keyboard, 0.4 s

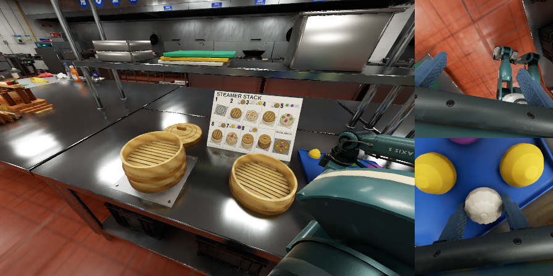R 455 460 364, -1 100 0, -74 -1 -67, 54. L -523 74 -11, 0 100 0, 85 0 53, 110. Base. Head -32 34. Camera 1282, 0 56 83, 100 0 0

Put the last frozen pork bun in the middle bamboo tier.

R> a16 r46 w2 x10
